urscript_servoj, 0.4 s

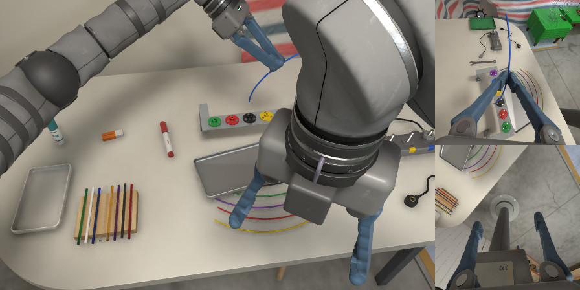R joints 109 33 -73 125 -106 127 -131, 327 -94 1165, 0 0 -100, 5 -100 0, 124. L joints 80 25 -56 53 -106 93 -78, 737 102 1087, 19 -71 -68, -96 -27 2, 0. Camera 141 -109 1510, 57 35 -74, 51 -86 -2
servoj([1.9065, 0.5824, -1.2791, 2.1849, -1.8453, 2.2207, -2.2784]) # right
rq_move(0) # right
servoj([1.3916, 0.4327, -0.9784, 0.9272, -1.8576, 1.6170, -1.3628]) # left
rq_move(255) # left

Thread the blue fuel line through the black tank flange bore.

servoj([1.3832, 0.4040, -0.9393, 0.7994, -1.7981, 1.6470, -1.3158]) # left
